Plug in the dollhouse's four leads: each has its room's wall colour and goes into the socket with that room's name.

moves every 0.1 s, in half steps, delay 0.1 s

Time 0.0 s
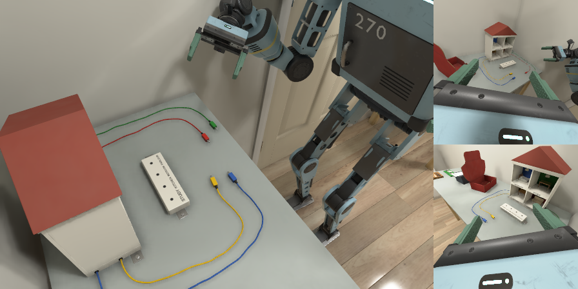C549 R501604404472528408406471520110e572641467 L585577316403519516517503599110e687623328

hold
B501502497
B503507489
B506514478
B508521467
B511526459
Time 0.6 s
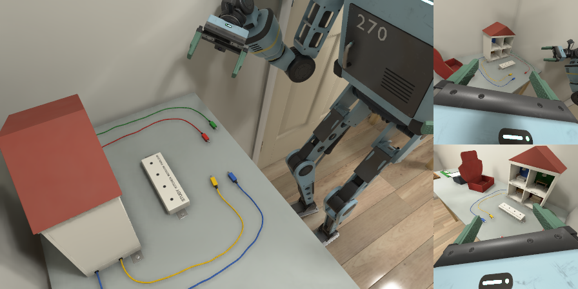C549 R500604407466528410408471526110e575641464 L579577314404519521522503597110e682623319

B513530452
B514533448
B515534446
B515533447
B513531451
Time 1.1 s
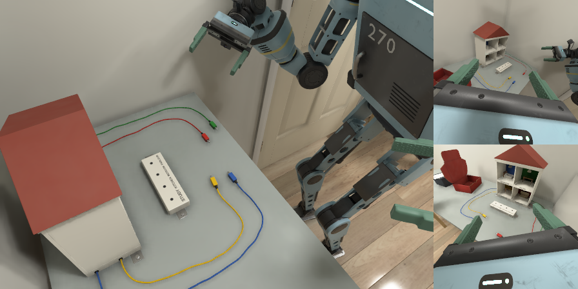C549 R500604412450528418414471543110e584641455 L560577306410519539541503591110e662623292

B511527457
B509522464
B507516474
B504509485
hold
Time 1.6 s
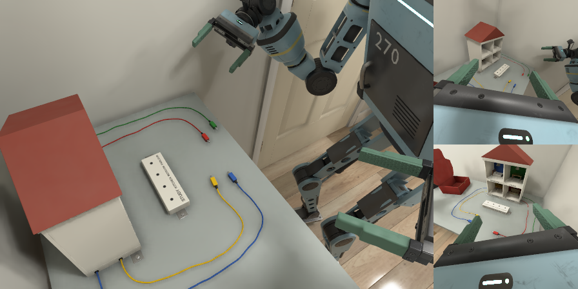C549 R500604416440528425420471553110e589641449 L547577303415519550551503586110e647623278

hold
hold
hold
hold
hold
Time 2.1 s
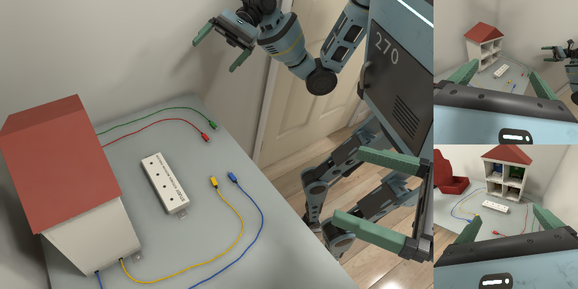C549 R500604417441528425420471553110e589641449 L547577304415519550551503586110e647623278

R498504498500498500500
R494510490502494498500
R489520482506490496500
R485528473508486494500e478494499
R483536465510482494500e472492497
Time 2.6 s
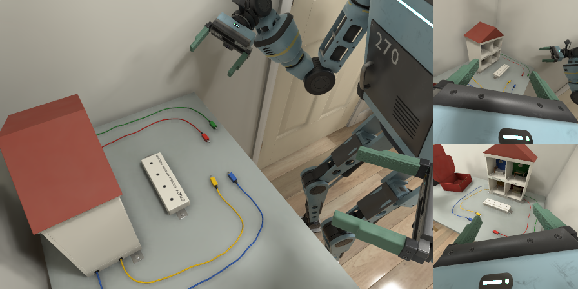C549 R498608413446532422416471546110e586640450 L547577304415519550551503586110e647623278

R484542459512476494500e466490499
R482550455516472493500e460488500
R484556453518470491500e456484502
R488560453518468491500e454482502
R492562456520466491500e452480502
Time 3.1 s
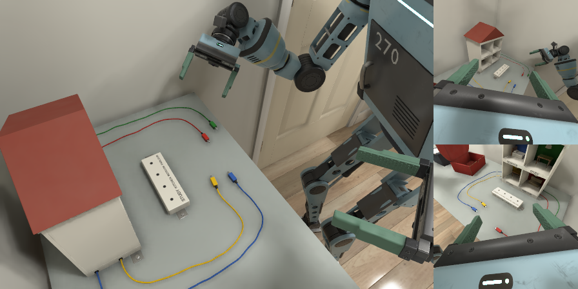C549 R494621401471547417405473518110e576637450 L547577304415519550551503586110e647623278

R494562460520464491500e450478502
R497562468520464489500e450474502
R501562476520464489500
R505560482520466489500
R506556492518468489500
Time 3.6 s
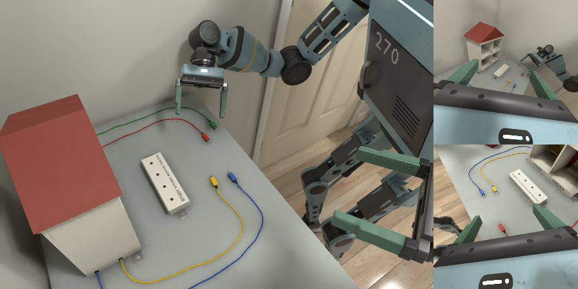C549 R493638392503563423403483481110e563630450 L547577304415519550551503586110e647623278

R506548500516470489500
R506542506516474491500
R508536508514476491500
R508530512512480492500
R506524512510484492500
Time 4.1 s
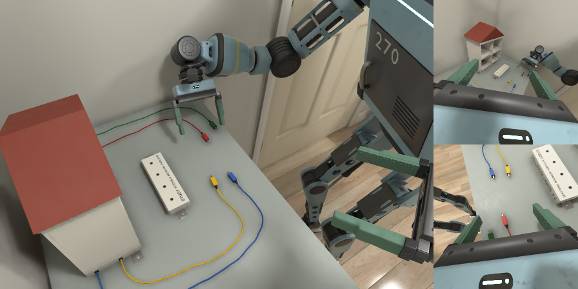C549 R496650394528572437410496456110e554623450 L547577304415519550551503586110e647623278

R504518510506490494500
R502510508504494496500
R500504504502496498500
hold
hold
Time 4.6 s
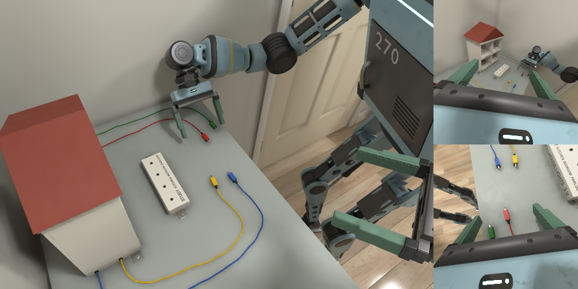C549 R496652395533573440412500452110e551621450 L547577304415519550551503586110e647623278

hold
R504506496500494500460e494496506
R504512494500488500460e488490506
R502518496500488500460e488490502
R500518498500492500460
R502514500500496500460
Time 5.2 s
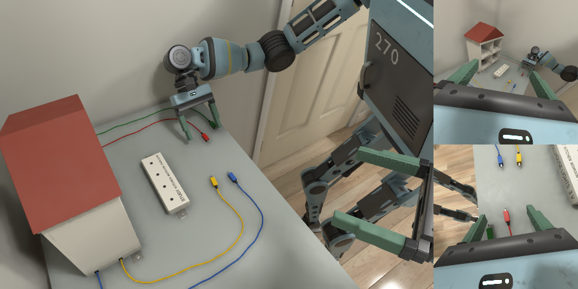C549 R496655394537573443416500446071e549619451 L547577304415519550551503586110e647623278

R502504500500498500464
hold
hold
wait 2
R500502500
R500508500
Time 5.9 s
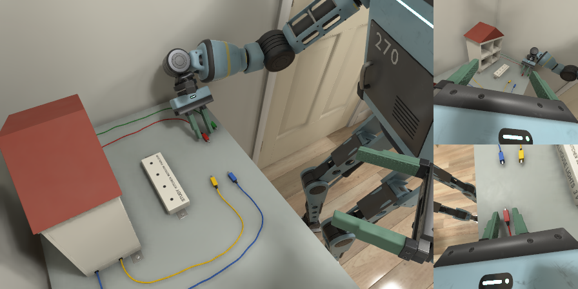C549 R497656394538573443417500444028e549619451 L547577304415519550551503586110e647623278

R500512500
R500512500
R500512500
R500512498
R500510500
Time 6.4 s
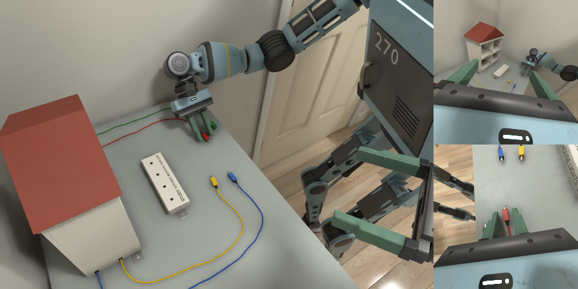C549 R497658395538573443417500444028e549619450 L547577304415519550551503586110e647623278

R500500500
hold
hold
hold
hold
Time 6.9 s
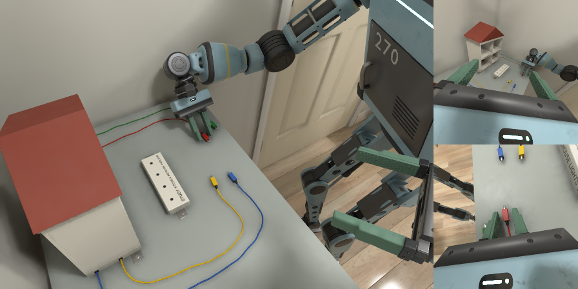C549 R497658394538573443417500444028e549620450 L547577304415519550551503586110e647623278

hold
R500500500500500500472
hold
hold
hold
R498490500502496506500
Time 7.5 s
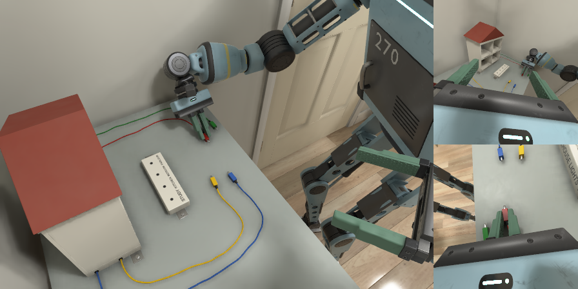C549 R497658394538573443417500444010e549620450 L547577304415519550551503586110e647623278

R496470498503490514500
R492458496505482526500
R486456491508472538500
R480458487510466546500
R475464481512464551500
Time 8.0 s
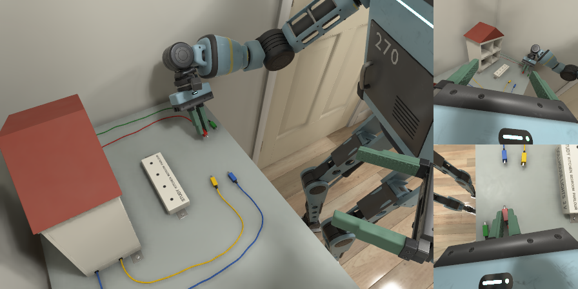C549 R494649393528584453429485431010e547618451 L547577304415519550551503586110e647623278

R473472477512464551500
R469476475510462552500
R467480475510462552500
R465484473510464552500
R463486469510464550500
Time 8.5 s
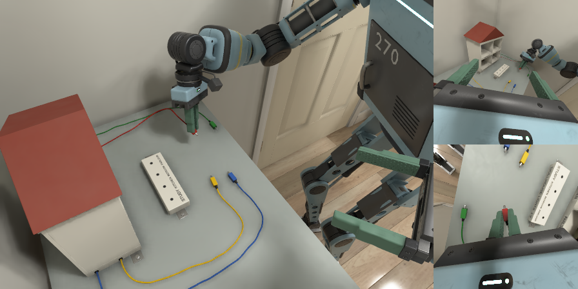C549 R486642387498594467469468411010e544615451 L547577304415519550551503586110e647623278

R463490469512464551500
R461492466512464553500
R461496466510464552500
R459500466510464552500
R457502466510464550500
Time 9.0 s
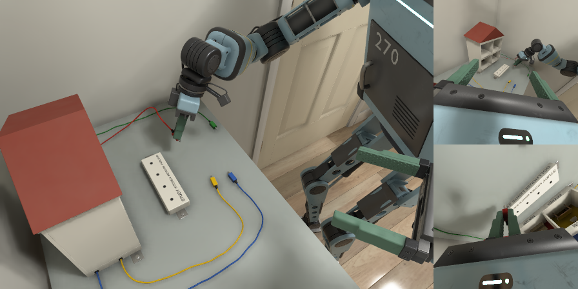C549 R476640378463588471515475404010e543613452 L547577304415519550551503586110e647623278

R457504464510464550500
R455506464510464550500
R457512466508470540500
R459516468505482526500
R469514477501490514500
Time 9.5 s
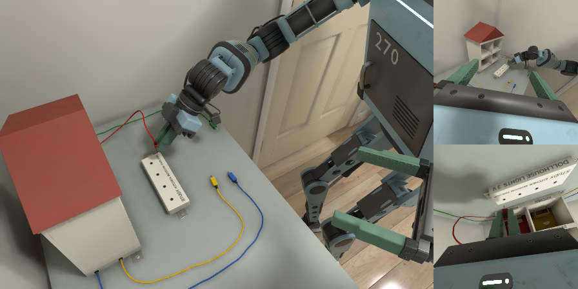C549 R464642369440571463550497413010e543613450 L547577304415519550551503586110e647623278

hold
R498502498500500502500
hold
hold
hold
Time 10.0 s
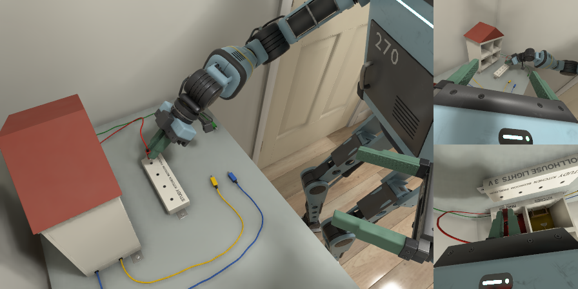C549 R462644367437568462552500414010e543613449 L547577304415519550551503586110e647623278

hold
R498508504e496496506
R498518508
R498520506
R500520502
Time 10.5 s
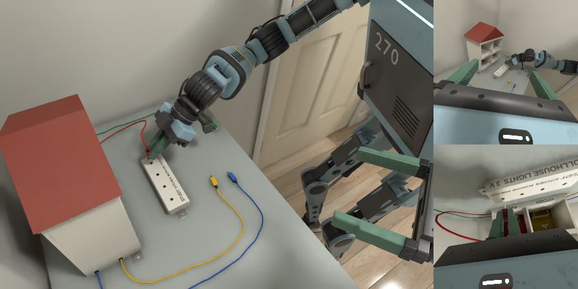C549 R461646368437568462552500414010e543613450 L547577304415519550551503586110e647623278

R500516500
R502516500
R500516500
R500520500
R500524502
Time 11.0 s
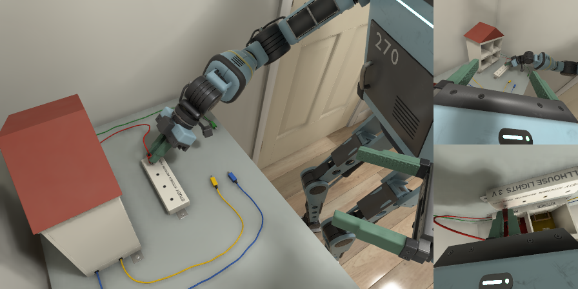C549 R461650368437567462552500415010e544614449 L547577304415519550551503586110e647623278

R498526502
R498524502
hold
hold
R498510502
R500500502
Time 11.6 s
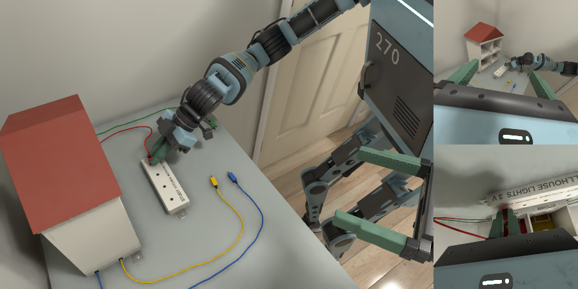C549 R461651368436567461552500415010e544614449 L547577304415519550551503586110e647623278

R500498502
hold
hold
hold
R500500500500500500510
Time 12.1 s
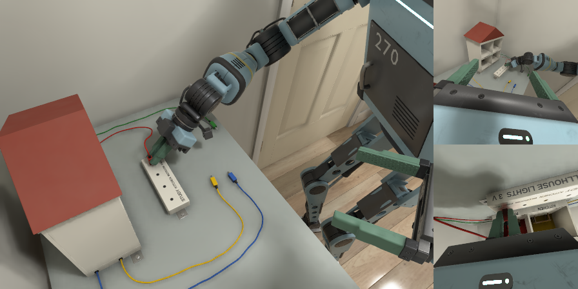C549 R461651367437568462552500415010e544614449 L547577304415519550551503586110e647623278

R500502500500500500509
hold
R500502500
hold
R500500500
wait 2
R516488513498504494500
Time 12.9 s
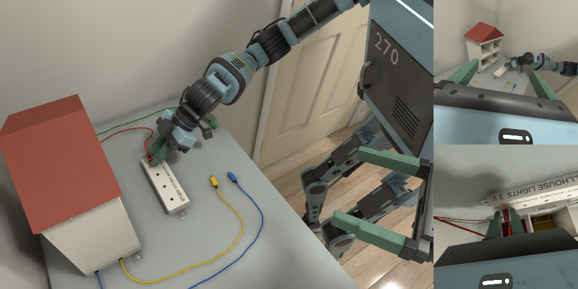C549 R461651368437568462552500414019e544614449 L547577304415519550551503586110e647623278

R531478525494512488506
R539476536489524476500
R539482538483536465504
R537486537482542459500
R537490537482544455504
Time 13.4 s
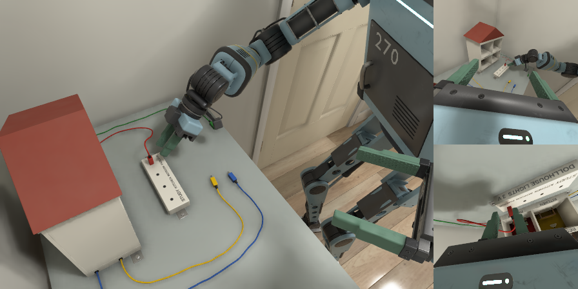C549 R471646376446578468527480406029e547617454 L547577304415519550551503586110e647623278

R535492537480544455500e506506502
R535494537480544455505e508506504
R533494537480546455500e508508502
R535496533480546455504
R535498531480544457500
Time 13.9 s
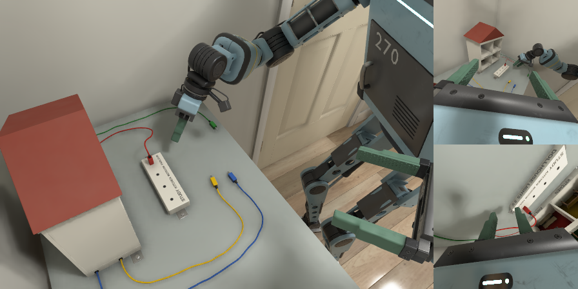C549 R479644385467589469480462410042e549620454 L547577304415519550551503586110e647623278

R531496533480544457504
R531498533480544455500
R531500533480544455500
R533502533480544457500
R533502533480544457500
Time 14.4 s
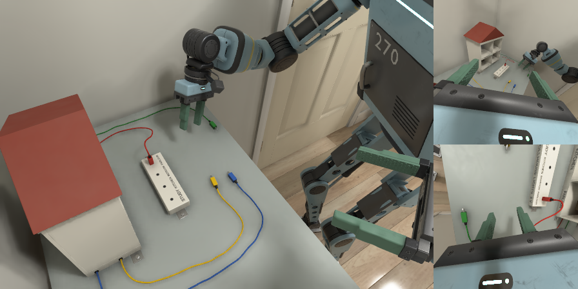C549 R488644394490591460432465436046e554624454 L547577304415519550551503586110e647623278

R533504533480542455500e524518507
R533508535482542455503e521514531
R533514535482542457500e522512551
R531522533482540461500e528514553
R525532521487530471500e528514543
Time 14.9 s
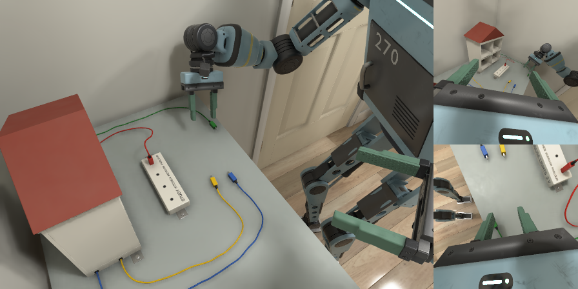C549 R497646403506583444404490474049e561628463 L547577304415519550551503586110e647623278

R520540511493516484500e525512525
R510528504496506492500
hold
R500502500
hold
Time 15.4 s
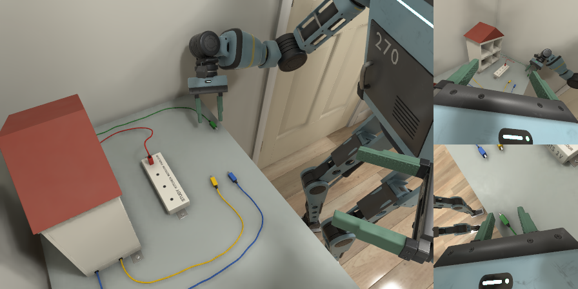C549 R500652406509579439401500485049e564630466 L547577304415519550551503586110e647623278

R500502500500500500496
R502508506500504500500
R504516512500508500500
R502524510
R500524504500504502500
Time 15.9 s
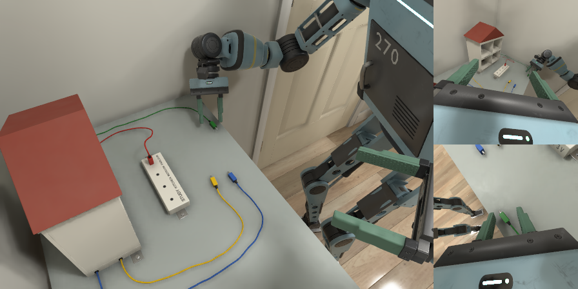C549 R500655407507579439401500489045e567631467 L547577304415519550551503586110e647623278

R500522502
R500516500
hold
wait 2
R500504500500500498460
R500504500500500498460
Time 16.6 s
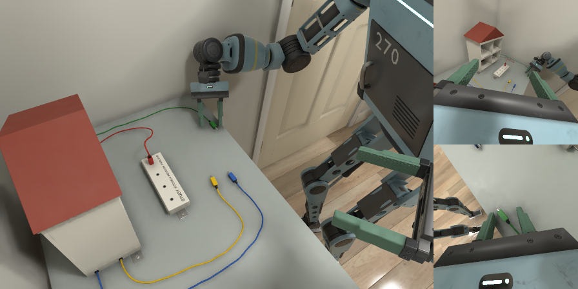C549 R500658407506579439401499490045e568632467 L547577304415519550551503586110e647623278

R500504500502500498460
R504504498502500498470
hold
hold
R502500498500498500500
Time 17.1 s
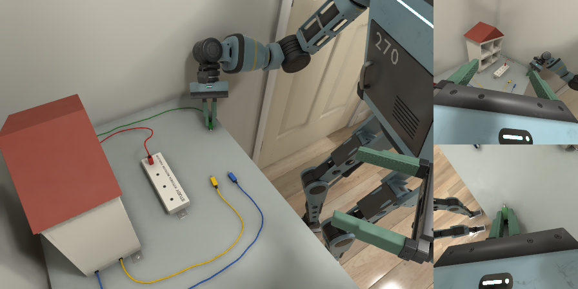C549 R500658407505579439400499491011e568632467 L547577304415519550551503586110e647623278

R502480494504492506500
R498458488507484514500
R493448474513474527500
R494454460517466537500
R490462452518462541500
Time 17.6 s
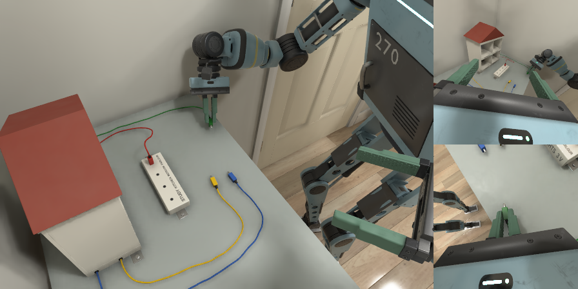C549 R499650403502584445404487476010e563629466 L547577304415519550551503586110e647623278

R488468447518460543500
R488476445518458543500
R488482447518458543500
R486484447518460543500
R486486447518460543500
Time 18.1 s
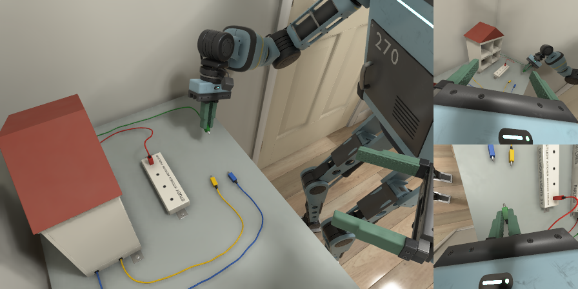C549 R496643389485590459432461439010e555624461 L547577304415519550551503586110e647623278

R486488445518460543500
R486490447518460541500
R484492447518460541500
R484494445518460543500
R484494443518460543500
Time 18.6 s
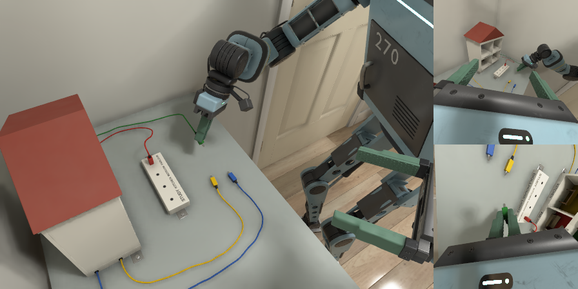C549 R492640375464587465477456413010e549619456 L547577304415519550551503586110e647623278

R484494443518460543500
R482496443520458543500
R480498439520458543500e479478479
R478498437518460543500e479476477
R477502435518460543500
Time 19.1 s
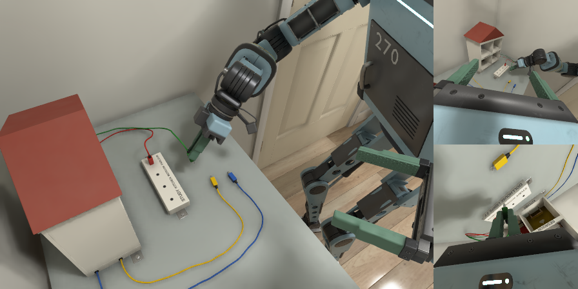C549 R487639359445575463527474407010e544614450 L547577304415519550551503586110e647623278

R473504433518460541500
R471510435517464537500
R466516445509476524500
R468518457504490512500
R481512475
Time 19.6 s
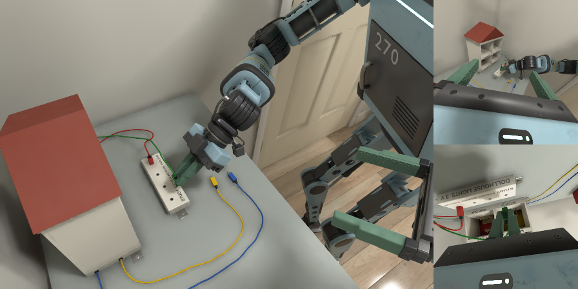C549 R479642343436562455557500418010e542609439 L547577304415519550551503586110e647623278

R494504492
hold
hold
R500510500
R500518500
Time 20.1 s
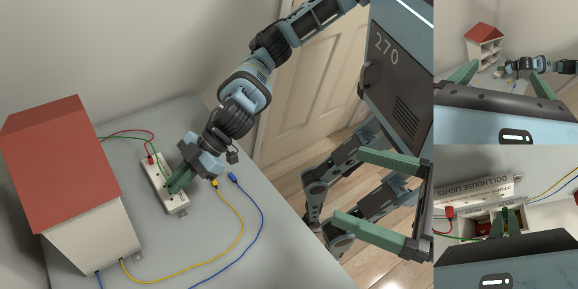C549 R478644341435561455557500418010e542609437 L547577304415519550551503586110e647623278

R500520500
R500518500
R500518500
R500516500500498500500
R500516500
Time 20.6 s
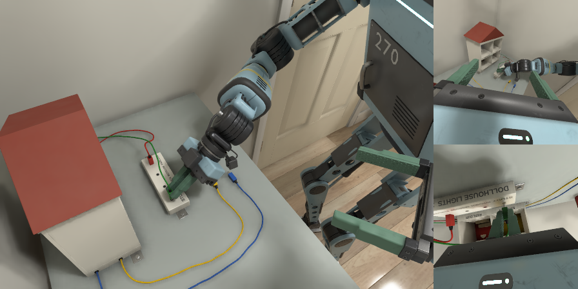C549 R478648341435561454558500419010e544611437 L547577304415519550551503586110e647623278

R500520502
R500524502
R500528502
R500528502
hold
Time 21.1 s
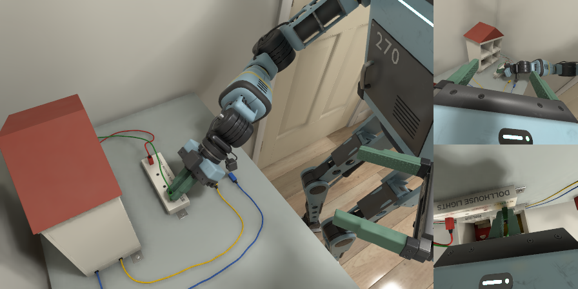C549 R478650341435560453558500419010e545612437 L547577304415519550551503586110e647623278

hold
hold
R500508502
R500500502e492490500
R500498502e492490500
hold
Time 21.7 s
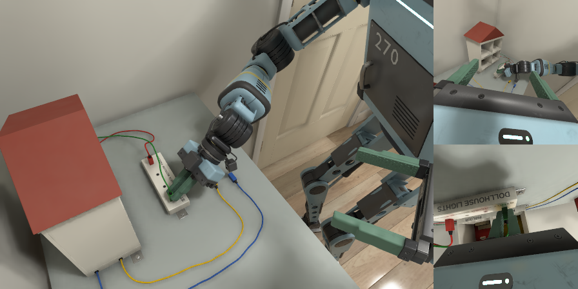C549 R478650341436561454558500419010e544611437 L547577304415519550551503586110e647623278

hold
R500500502500500500510
R500502502500500500509
hold
hold
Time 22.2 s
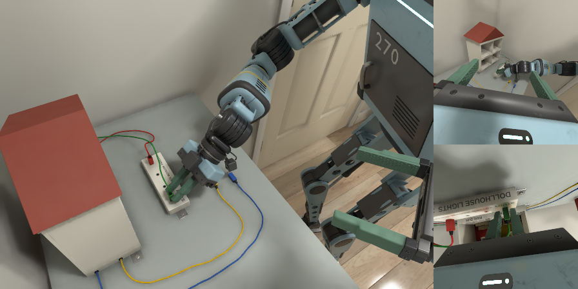C549 R478650341436561454558500419019e544611437 L547577304415519550551503586110e647623278

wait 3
R511484516498504496500 L485516515498504498495
R521468537496508490508 L471534533496508496485
R513464565489520476500 L456550552494510494500
R499466582482530461511 L445560564494514492487
R482474589478536455500e490496556 L439570568492518492500
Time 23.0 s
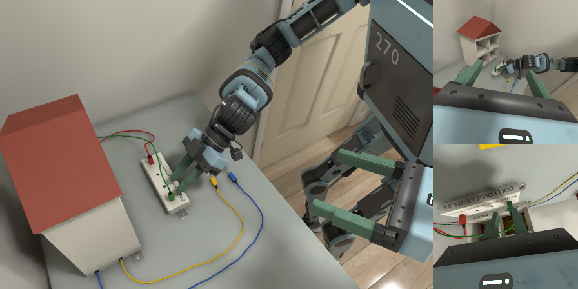C549 R480644351439566457548488413034e543613447 L540585312419523554556504583088e641623277

R471482587476538453507 L437574570490520490486
R465488581476538451500 L439578570490520490500
R463490577478538451504 L441580568490520490486e427514517
R459492576478538453500 L443582568488522488500e425516525
R455494576478538453500 L443582568488522488491
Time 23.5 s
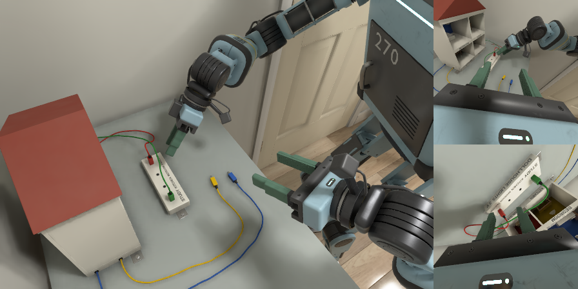C549 R472640372457581459504457410046e541610457 L523606330433535565571504571055e623626279

R449496578478536453500 L445584564490522490500
R449498578480534457500 L449590562490520488500
R453498568485524471500 L452592558490520490500
R460498552493512486500 L454592554490518490500
R477500529 L462596549490516492500
